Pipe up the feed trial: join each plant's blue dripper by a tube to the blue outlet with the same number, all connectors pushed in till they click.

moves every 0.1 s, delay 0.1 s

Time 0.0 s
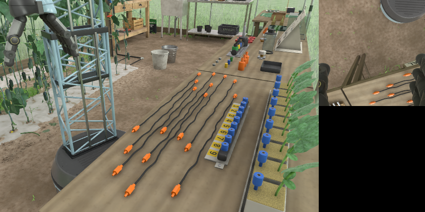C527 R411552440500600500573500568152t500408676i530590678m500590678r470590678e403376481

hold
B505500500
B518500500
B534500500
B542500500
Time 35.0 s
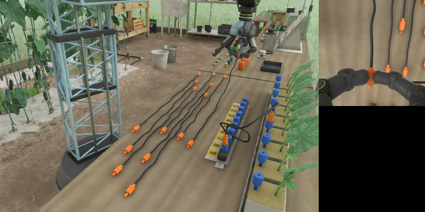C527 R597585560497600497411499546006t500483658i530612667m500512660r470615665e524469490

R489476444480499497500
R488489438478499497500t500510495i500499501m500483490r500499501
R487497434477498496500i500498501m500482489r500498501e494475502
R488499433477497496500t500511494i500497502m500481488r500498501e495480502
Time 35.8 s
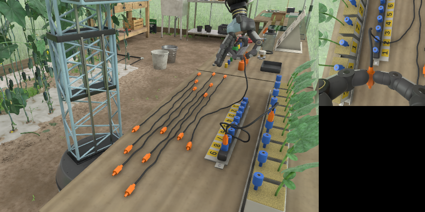C527 R588575508510581443410532529005t500483658i530607670m500512661r470610668e517443489

R487501433478494498500t500513493i500498501m500478485r500496502
R487501433478493499500e498503496
R487500432479492499500t500514492i500498501m500477484r500498501
R486501432480491500500
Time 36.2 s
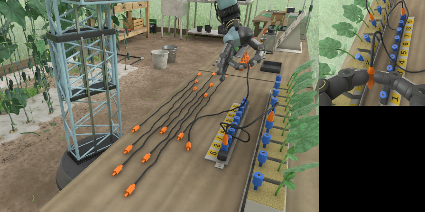C527 R583574480519560422409541509005t500483658i530605671m500512661r470605671e516441489

R486501432480490500500t500515491i500498501m500475482r500498501
R486501432481489501500
R487501432482488501500i500497502m500474481r500497502
R486500431483488502500
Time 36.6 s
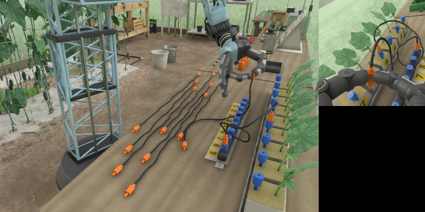C527 R579574452531538413409540485005t500483658i530603672m500512660r470603672e514444485

R486501431483488503500t500516490i500497502m500473480r500497501
R486501431484487504500
R486500431485486505500t500517490i500498501m500472479r500498501
R485500430486486506500
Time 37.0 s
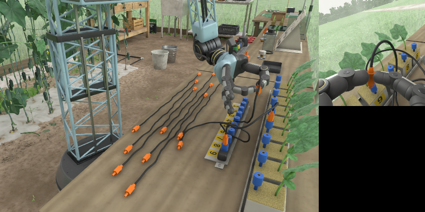C527 R574573424545520413413529461005t500483658i530600674m500512660r470599674e509449478

R485500431487486507500t500518489i500498501m500471478r500498501
R486501431488485507500i500498501m500470477r500498501e484516482
R486503432488485508500
R486508436489486508500t500519488i500497501m500469475r500498501
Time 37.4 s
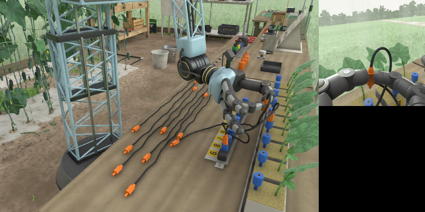C527 R569573395561509421421513441005t500483658i530598675m500512661r470598675e503454471

R490517452492490506500
R493526471495494504500t500520486i500498501m500468476r500498501
R498528488
R499523495499499501500
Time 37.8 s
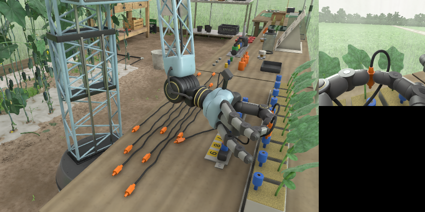C527 R566580378570506428428500430005t500483658i530595676m500512661r470596676e497466464

R499513499
R499505500
hold
hold
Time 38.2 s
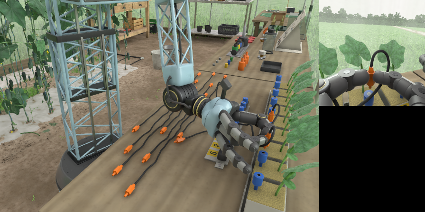C527 R565585377570506429429500430005t500483658i530595676m500512661r470595676e497473463

hold
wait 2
R500502501
R500505501
R500506501
